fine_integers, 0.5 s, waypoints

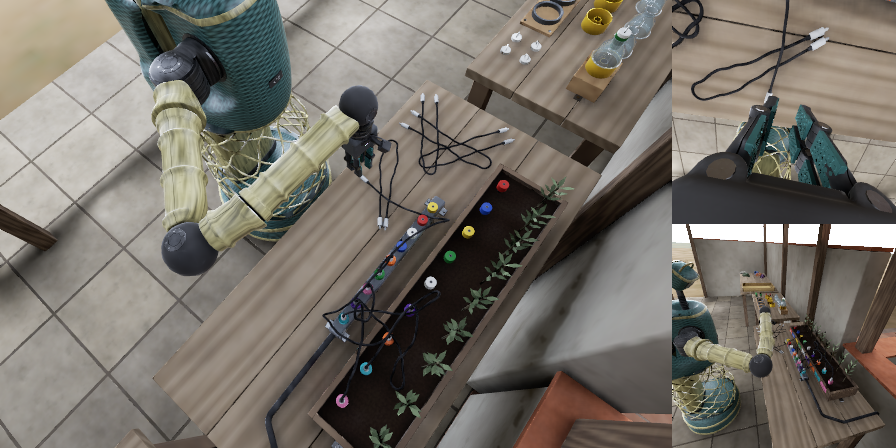R 587 -107 147, 2 -1 -100, -19 -98 0, 26. Camera 931 -605 1100, -28 30 -91, 81 59 -5
58655,-10677,14684,31207,-3040,264,2609

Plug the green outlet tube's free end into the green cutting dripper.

57288,-6727,14884,31215,-3158,145,2608
